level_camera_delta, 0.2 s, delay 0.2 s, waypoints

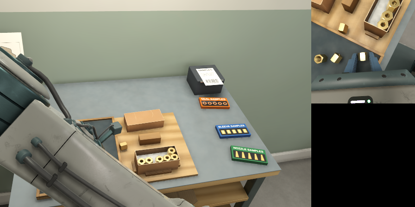R -69 679 493, 32 89 32, 70 0 -71, 31. Base. Camera 1509, 6 65 76, 100 -9 0

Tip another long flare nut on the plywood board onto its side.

R501499502476500524500 B500500500
